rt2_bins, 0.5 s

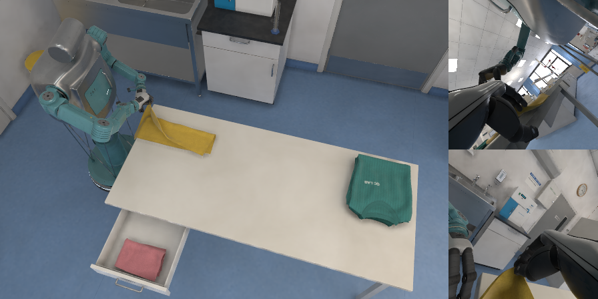R 363 109 935, 10 45 -88, 42 79 45, 0, tips 14 38 125, 21 45 124, 5 47 125. L 279 116 814, 37 -70 -61, -29 54 -79, 44, tips 15 -17 125, 21 -77 126, 4 -77 125. Base. Camera 1253 -1086 2678, -18 49 -85, 96 29 -3

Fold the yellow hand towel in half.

0 128 130 124 129 127 129 254 128 128 128 128 128 128 128 128 128 128 128 128 128 128 128 136 128 128 128 128 128 128 128 128 128 128 128 128
